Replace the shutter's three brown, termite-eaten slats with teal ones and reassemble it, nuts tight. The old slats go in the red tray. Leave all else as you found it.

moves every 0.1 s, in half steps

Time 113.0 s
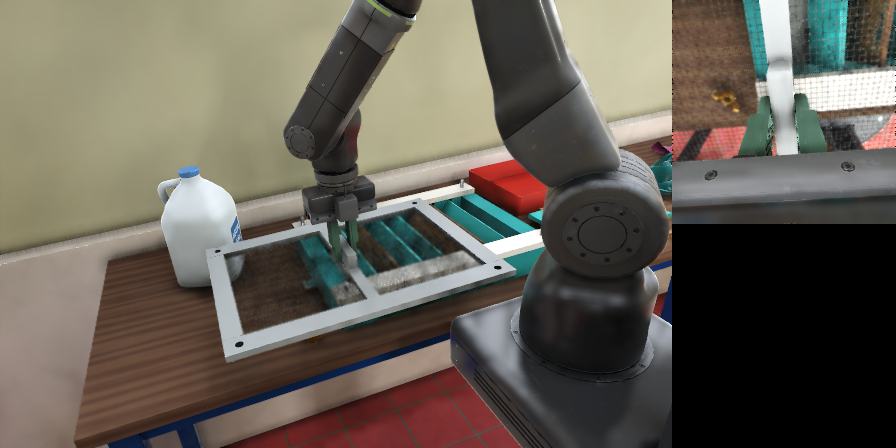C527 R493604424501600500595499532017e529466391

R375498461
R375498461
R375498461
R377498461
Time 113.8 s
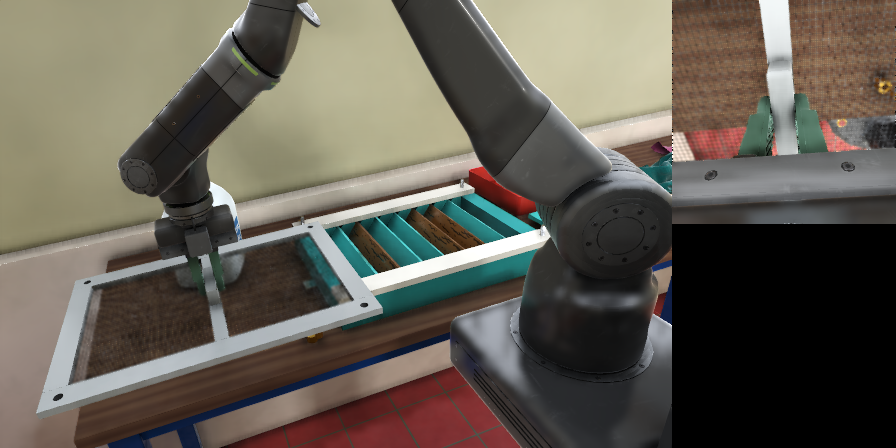C527 R439604406501600500595499533017e503481381

R379498461
R381500461
R398510466
R424528476
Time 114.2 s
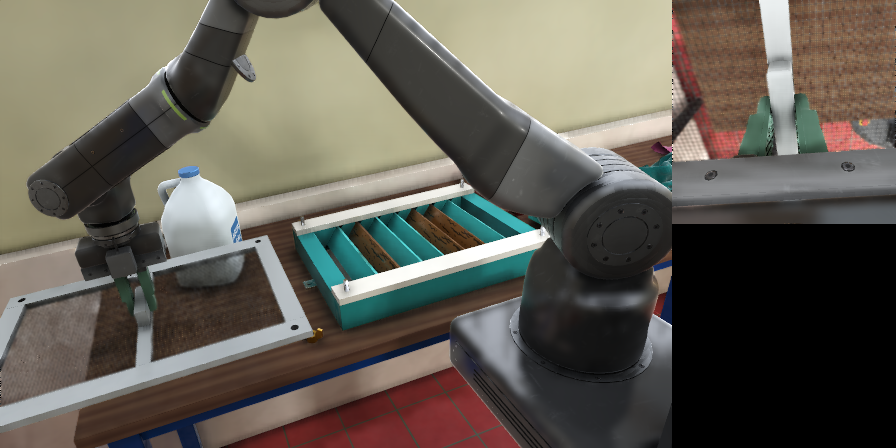C527 R415606398501600500594499533017e490493377

R457562487
R484592497
R498592502
R502574502
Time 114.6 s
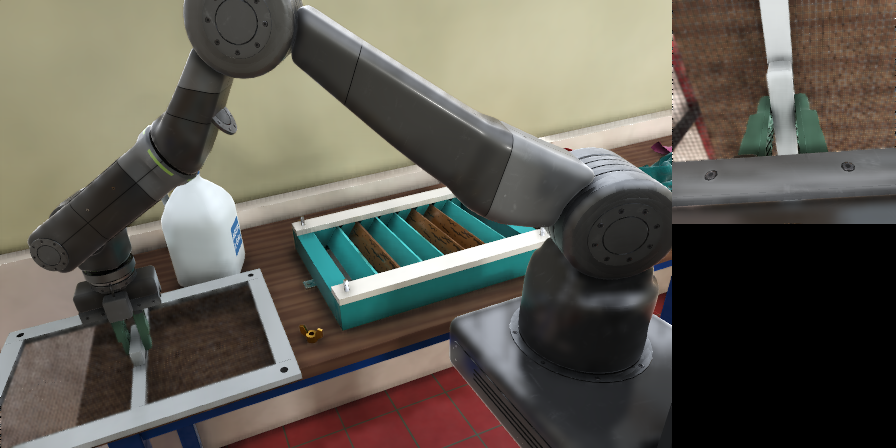C527 R411625397500600500594500533017e480506376

R502548500
R504530500
R504512500
hold
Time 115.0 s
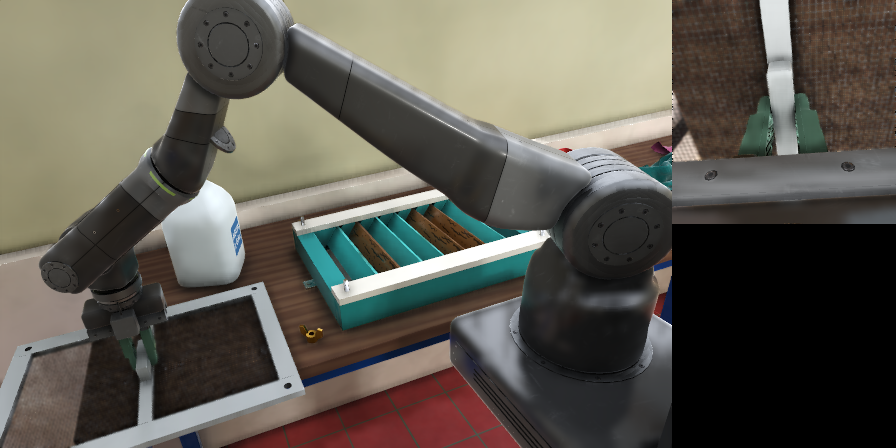C527 R411631397500600500594500533017e478510377

hold
R502500500500500500525
hold
hold
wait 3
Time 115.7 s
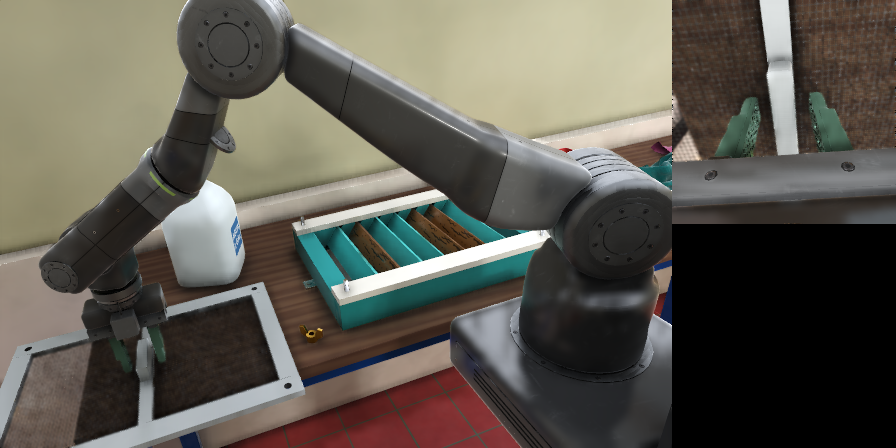C527 R411631397500600500594500533042e478510377

hold
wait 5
R502472500
R504442502500496500500
R508416503500484500500
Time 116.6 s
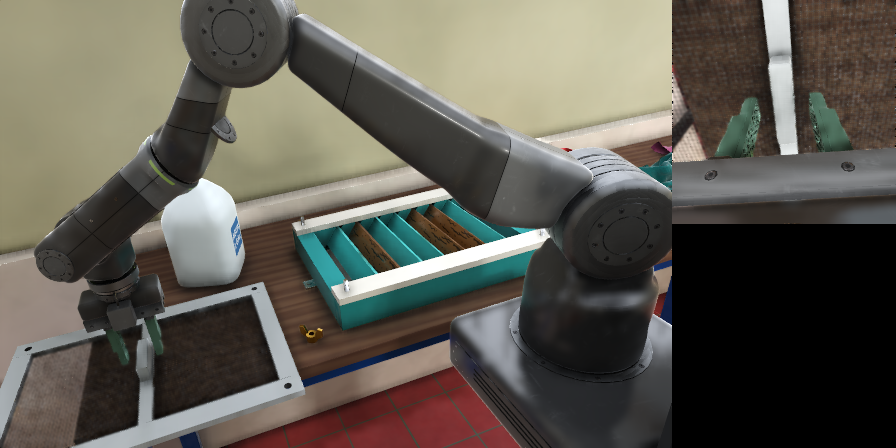C527 R412625397500600500594500534042e480507377

R516408505500474500500
R543428513500468500500
R576462526500466500500
R604486536500466500500
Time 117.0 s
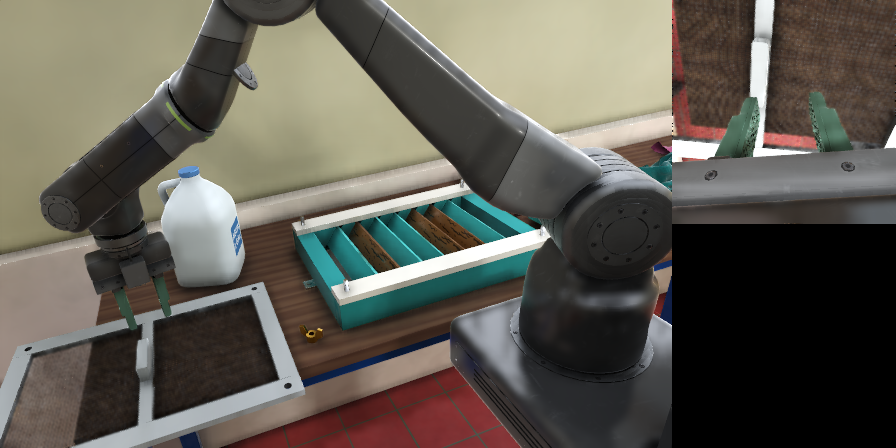C527 R421610400500600500584500554042e490493378

R619496539500466500500
R625500541500464500500
R625502541500464500500
R623502541500464498500
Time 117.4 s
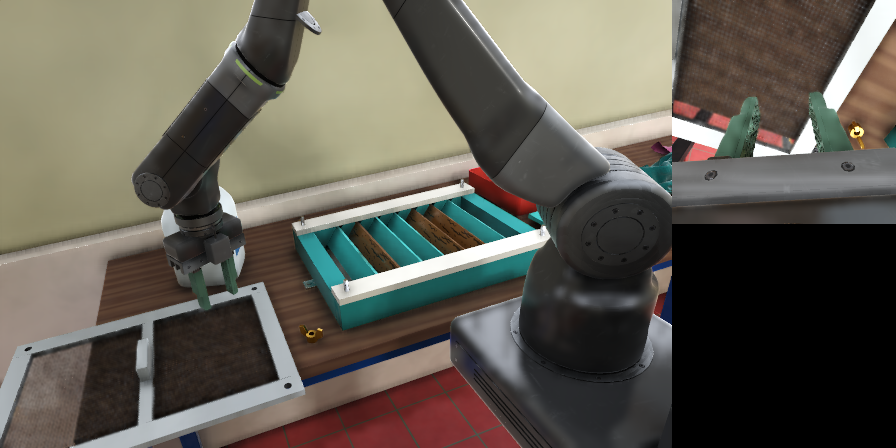C527 R447610409499600500566501575042e503481383

R623500541500464498500
R623500541500464498500
R625500541500464500500
R623500541500464500500
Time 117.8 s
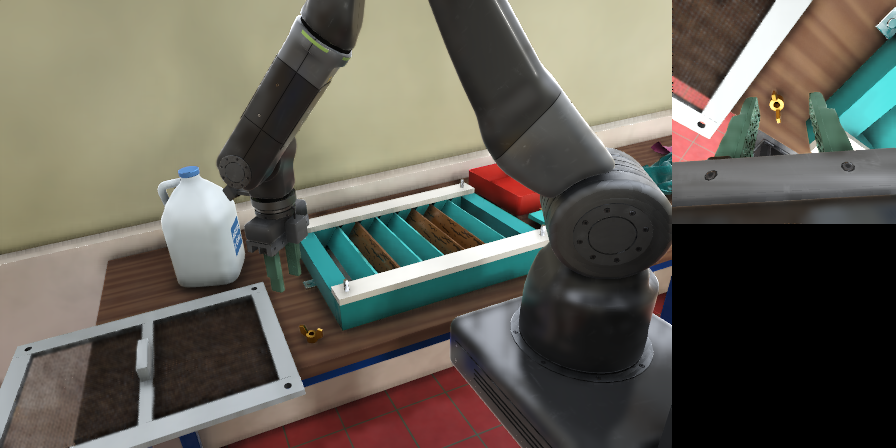C527 R474610418499600500543501590042e515473389

R623500541502462498500
R623502541502462498500
R623502543500464498500
R623502543500464498500
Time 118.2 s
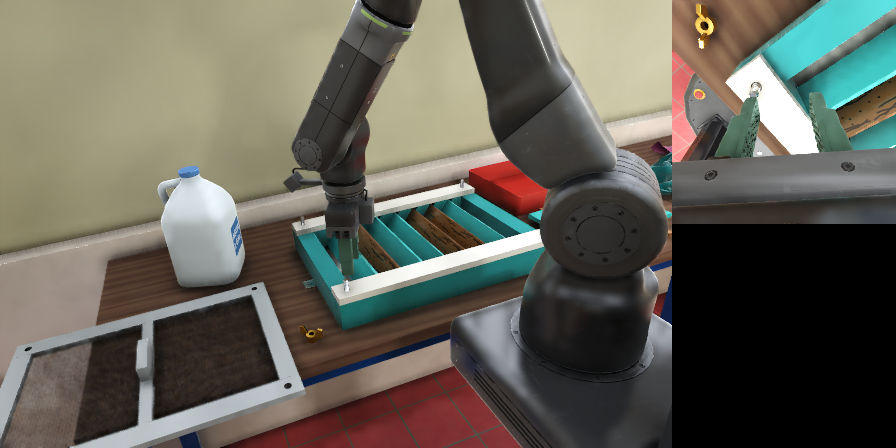C527 R502610427499600500517500599042e527468395

R623500541502464500500
R626500537502464500500
R624502533500464498518
R615504522500466498500
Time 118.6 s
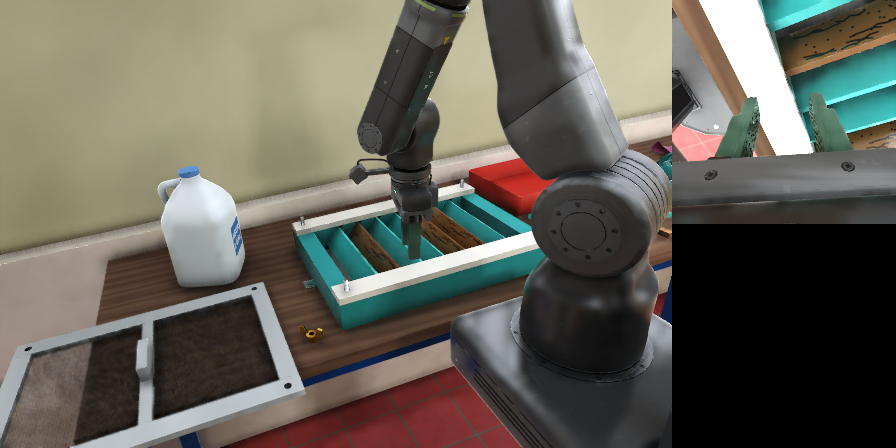C527 R529610435499600499489500599042e540465402

R601508513502468498500
R568530507502472498500
R532550504500478498500
R508550503500488498500
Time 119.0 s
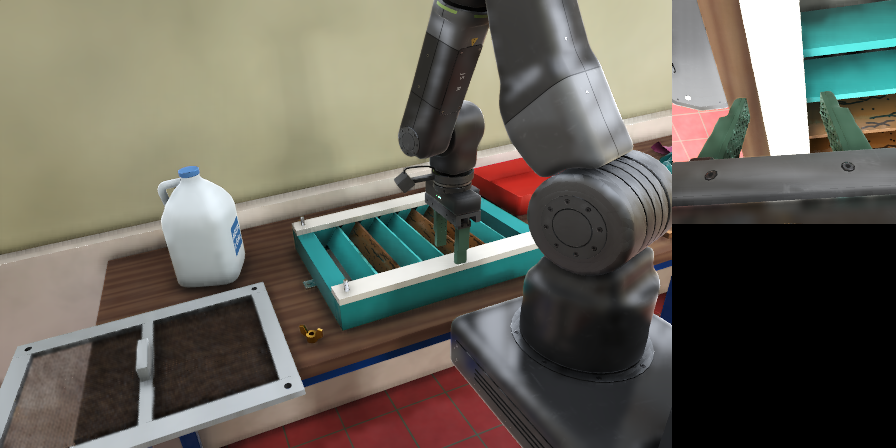C527 R544616437499600500469500595060e542468412

R502538500500496500460
R500520500500500500460
R500508500502500500460
hold
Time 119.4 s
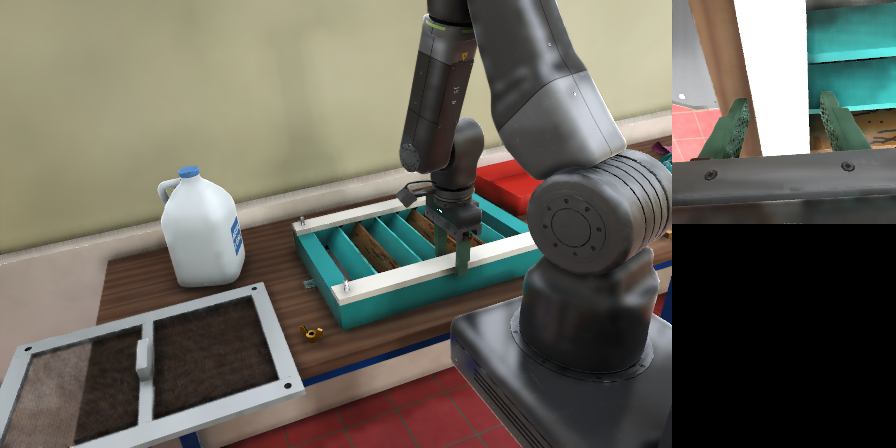C527 R544621437499600500467500594051e538472418

R500500500500500500460
R500500500500500500490
R500500500500500500490
R500500500500500500490
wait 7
R498500500
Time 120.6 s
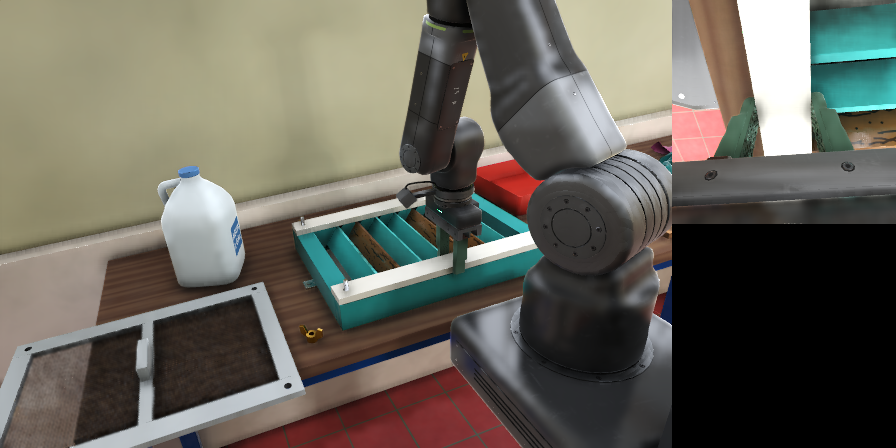C527 R544621437499600500467500594042e538472418

hold
hold
hold
R500464500
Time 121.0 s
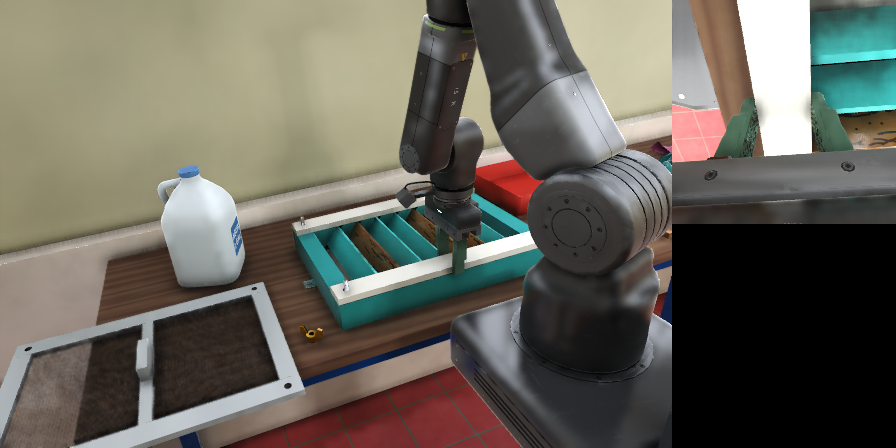C527 R544620437500600500467500594042e538472417

R498432502
R482436501
R460460503500500500500
R416480502
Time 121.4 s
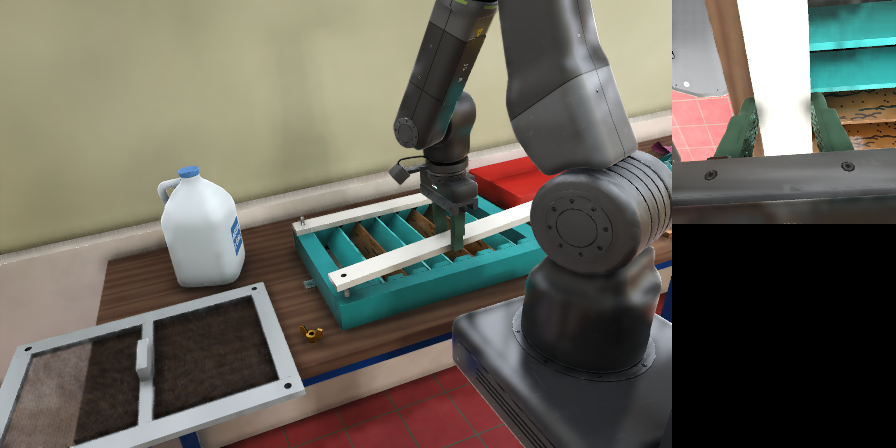C527 R542608437504600500465501594043e546464404

R369494503
R347502503
R498502498500502500500 B500500500
hold
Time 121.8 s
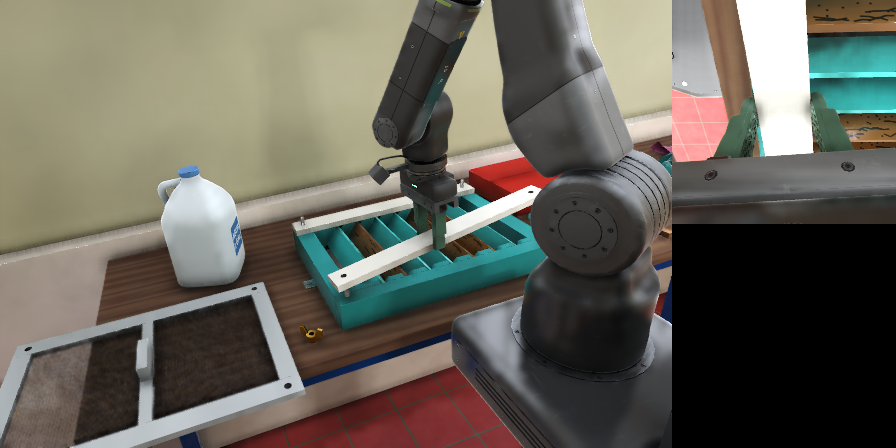C527 R536608437506600500462503592042e542465403

hold
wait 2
R496500500
R500500502
hold
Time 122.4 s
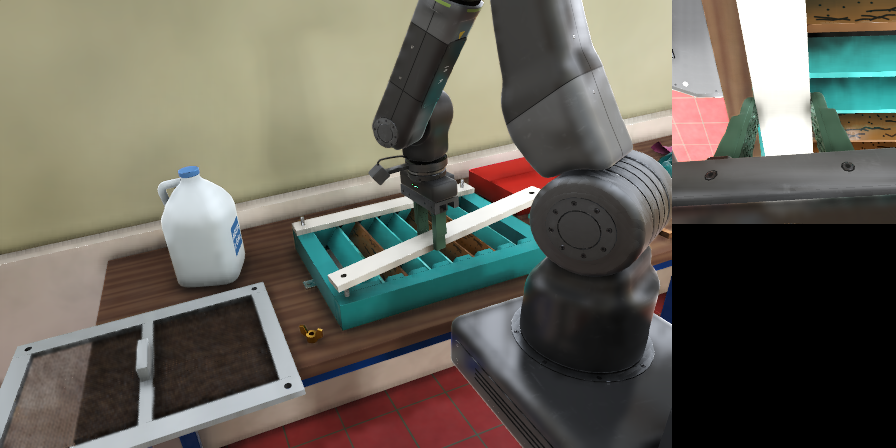C527 R536608437505600499462503592042e543465403

R502500500
R502500500500502502500
R502498500500502504500
R502496500500500506500
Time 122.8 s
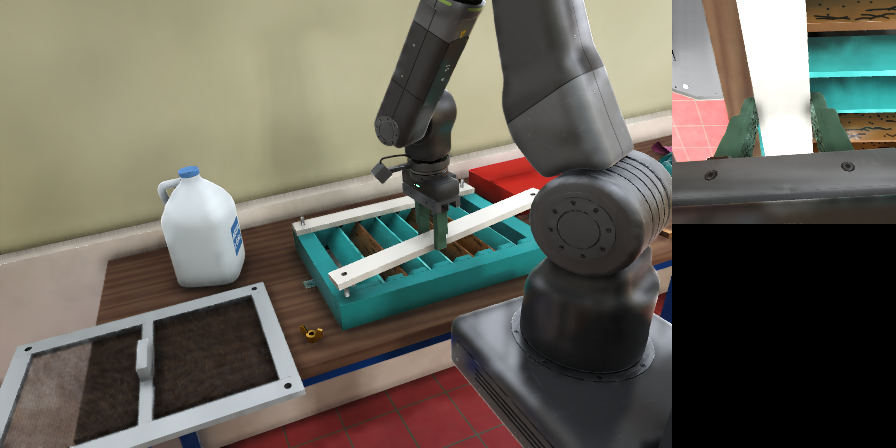C527 R536608437503600499462502592042e543464403

R502496500500500506500
R502496500499502508500
R502494500499500508500
R502494500499500508500
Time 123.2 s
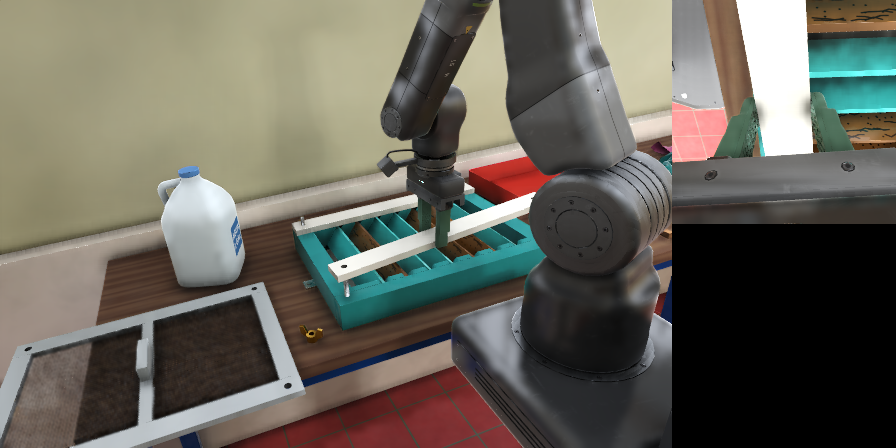C527 R536607437497600499462500592042e546463402

R500496500500500506500
R500496500498500506500
R500496498
R502498498500500502500
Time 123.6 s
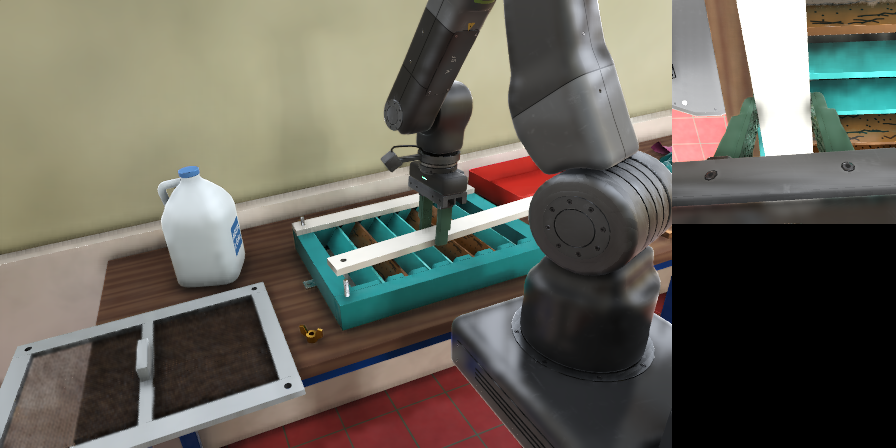C527 R536606437493600497462500593042e548463402

hold
hold
hold
R474500500
R444500500500502500500
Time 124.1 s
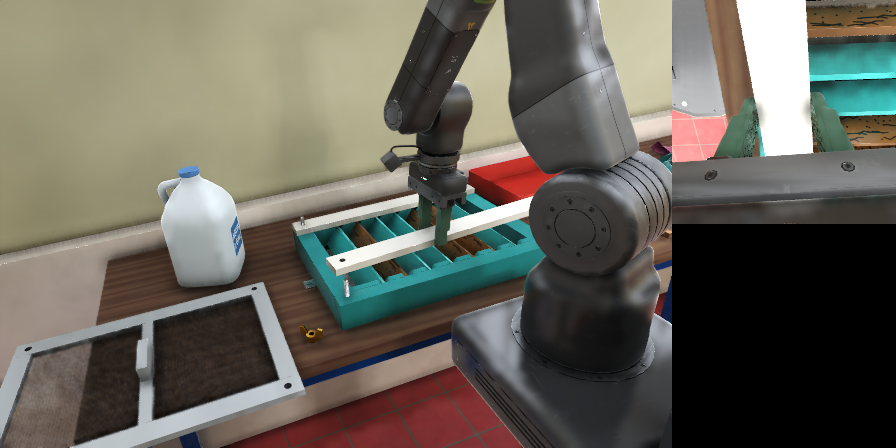C527 R534606437493600498462499593042e548463401

R412500498
R388500498500504500500
R376500497500504500500
R374500497500504502500
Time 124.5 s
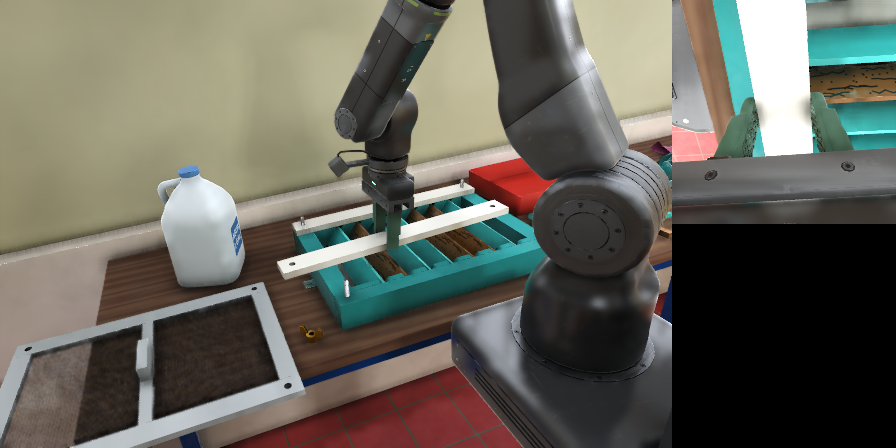C527 R511606437494600498465500594042e537466400

R374498499500504502500
R372498499500504500500
R372500495500504500500
R374500491500504502500
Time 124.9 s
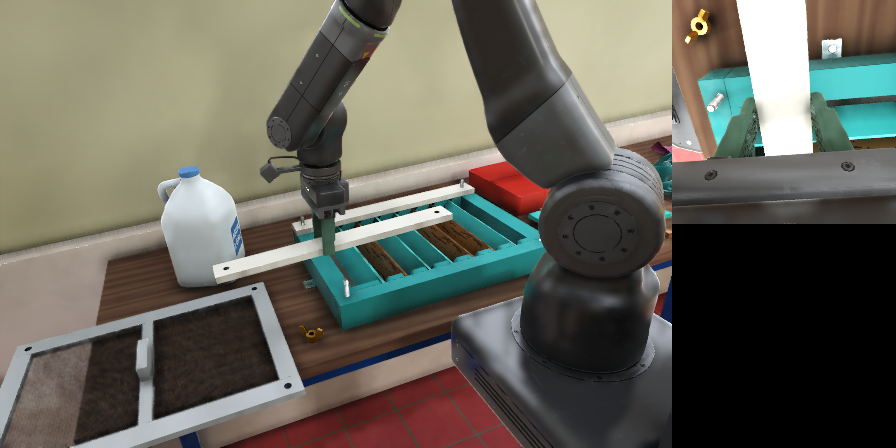C527 R483606436494600498468500595042e523471399

R375500487
R375500481
R377500475
R378498471
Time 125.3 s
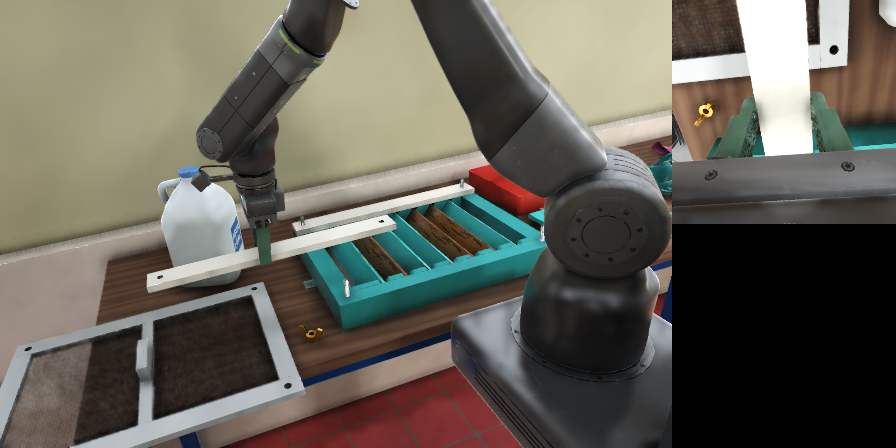C527 R456606432493600498469500595042e510479396

R378498467
R380500467
R380500467
R378498467
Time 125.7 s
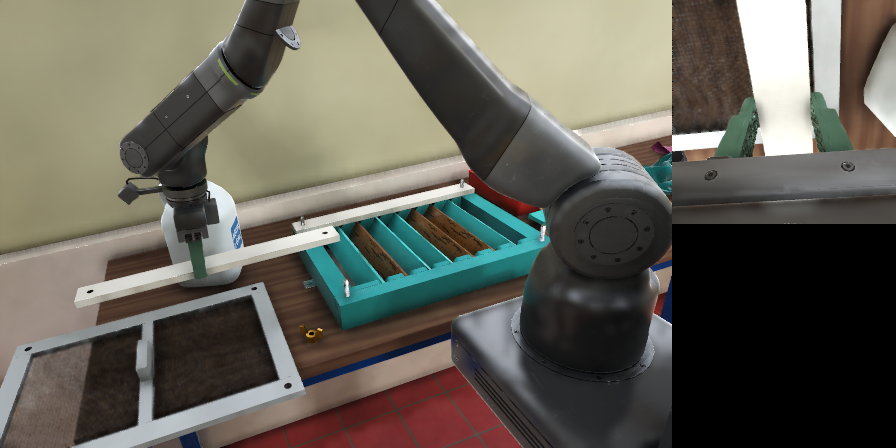C527 R429606425494600498469500595042e496489392

R378498467
R384502468
R402510473
R423526478
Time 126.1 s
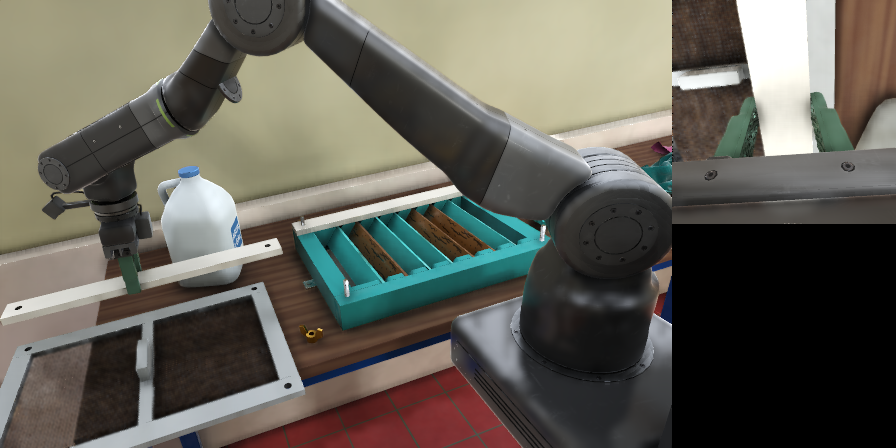C527 R403606418494600498469500595042e483504388

R457560489
R484588497
R498588500
R502572500500502500500
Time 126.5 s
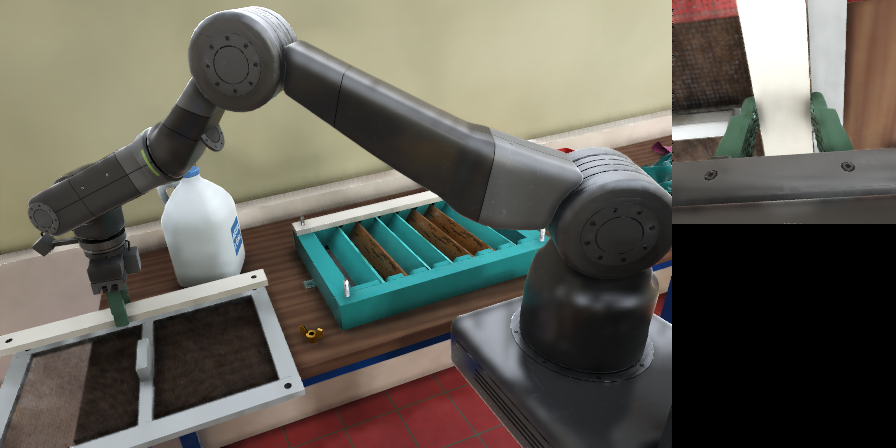C527 R397623417493600498469500595042e476517388

R502550500
R502532500500500500500
R502514500
hold
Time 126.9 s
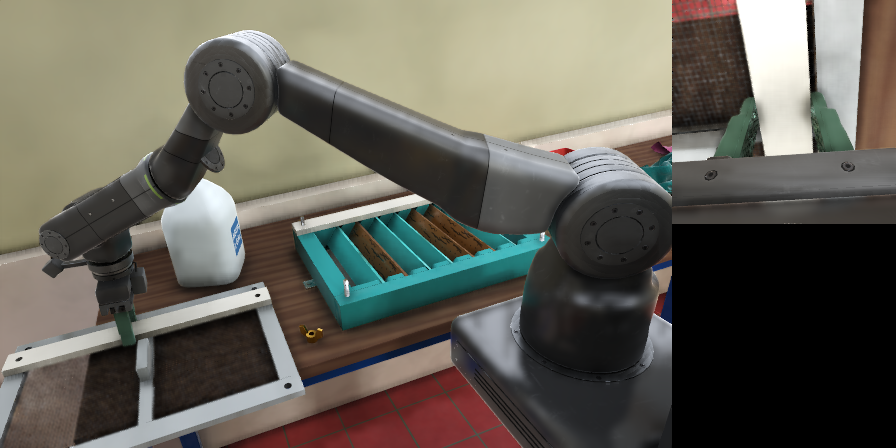C527 R397631417493600498469500595042e473522389

hold
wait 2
R504496500
hold
hold
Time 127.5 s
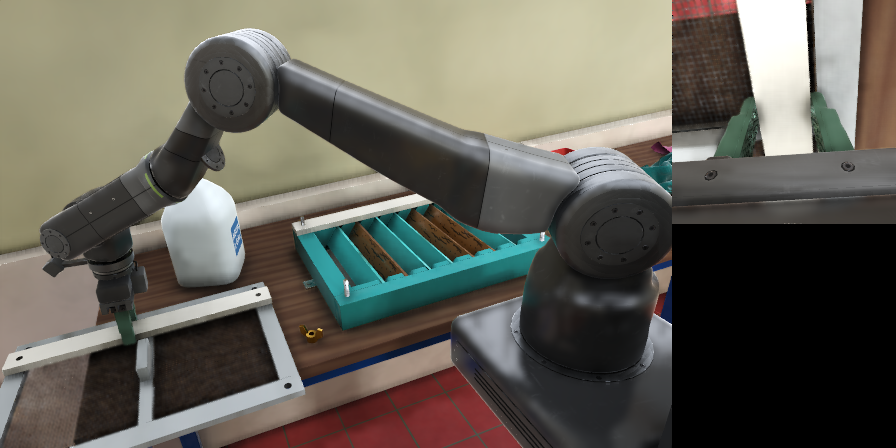C527 R397631417493600498469500595042e474522389

hold
R504500500500500500511
hold
R502498500
hold
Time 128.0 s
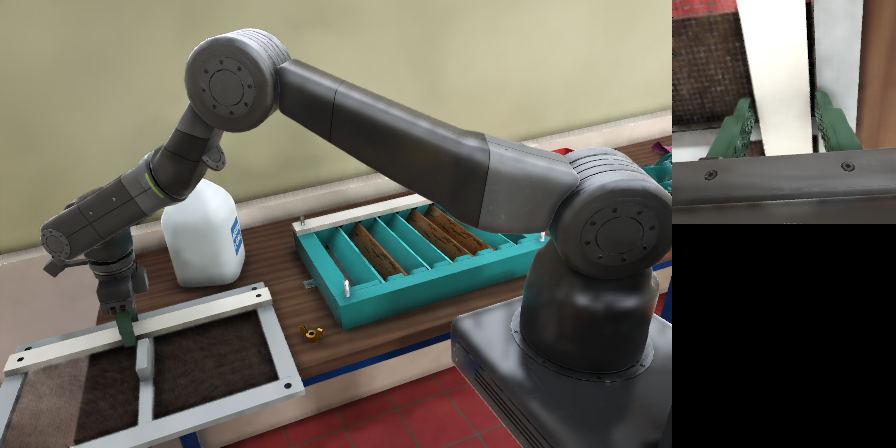C527 R397631417493600498469500595053e474522389

hold
hold
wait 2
R502476500
R502448500
